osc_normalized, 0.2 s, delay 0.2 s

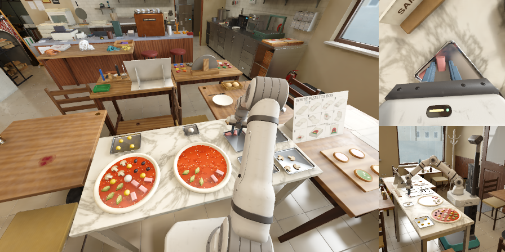R 635 -213 877, 0 -1 -100, -41 -91 1, 33. Base. Camera 7 143 1535, 74 -7 -67, -9 -100 0

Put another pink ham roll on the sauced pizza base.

[0.000, 0.000, 0.000, 0.000, 0.000, 0.000, 0.64, 0.000, 0.000, 0.000]
